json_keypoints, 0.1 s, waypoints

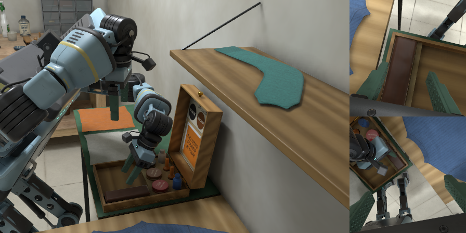R 432 -249 399, 0 0 -100, 0 -100 0, 110. L 436 -160 106, -44 -21 -87, -41 91 -1, 60. Base. Camera 621 -1094 799, -4 90 -44, 100 7 6
{"right": {"points": [431.7, -249.4, 519.0, 432.0, -183.9, 399.3, 432.0, -313.9, 398.8]}, "left": {"points": [489.1, -134.8, 210.3, 419.4, -123.5, 105.2, 452.6, -196.7, 106.1]}, "base": [0.0, 0.0, 0.000]}

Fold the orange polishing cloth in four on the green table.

{"right": {"points": [431.8, -249.1, 519.0, 432.1, -183.7, 399.2, 432.1, -313.7, 398.8]}, "left": {"points": [486.9, -130.0, 222.1, 416.8, -118.6, 117.4, 450.3, -191.6, 117.8]}, "base": [0.9, -0.3, -0.001]}
